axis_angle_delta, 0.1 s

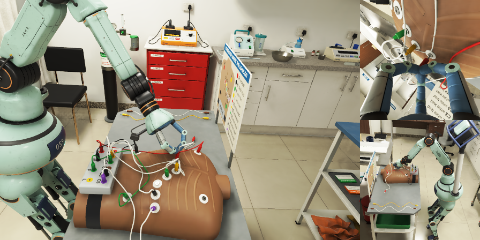R 571 -225 162, 59 -48 -66, 37 88 -31, 1, tips 0 -8 133, 7 3 130, -6 7 134. Base. Camera 538 -828 631, 5 86 -50, 100 -2 6

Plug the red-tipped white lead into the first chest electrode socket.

position: -0.2 0.0 -0.3; gripper: 0.0; thumb: 0.0 0.8 -0.5; index: -0.6 -0.3 -0.4; middle: 1.0 -0.9 -0.9
base: 0.0 0.0 0.0
